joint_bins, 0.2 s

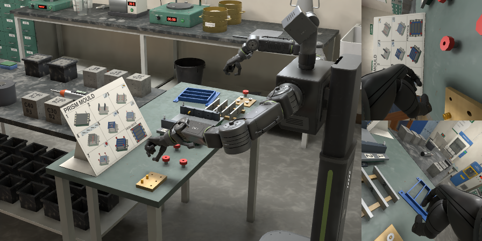R joints 84 79 -80 98 87 -57 4, 533 -404 956, 0 0 -100, 97 26 0, 11, tips 14 23 91, 14 56 91, 6 37 63, -8 34 56, -18 32 50. L joints 66 84 -84 115 27 -45 22, 519 426 872, 32 54 -78, -89 46 -4, 11, tips 15 -23 91, 14 -56 92, 5 -37 62, -9 -34 56, -18 -33 50. Torso joints 656. Base. Camera -427 1887 1815, 44 -80 -41, -88 -48 -1

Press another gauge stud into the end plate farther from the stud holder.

128 128 128 128 128 128 128 35 128 128 128 128 128 128 128 128 128 128 128 128 128 128 128 117 134 124 119 98 144 137 35 128 128 128 128 128 128 128 128 128 128 128 128 128 128 128 128 128 128 128
